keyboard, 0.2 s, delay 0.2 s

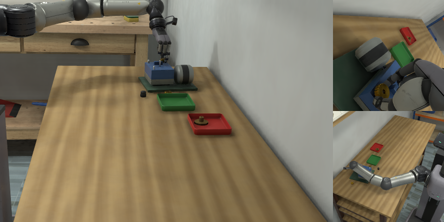R 11 458 1843, -1 100 0, 33 0 -94, 10, tips 12 24 104, 13 56 105, 5 38 53, -8 35 47. Base. Camera 549, 1 34 94, 100 -4 0

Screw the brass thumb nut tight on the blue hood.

> d1 s1 e6 x10
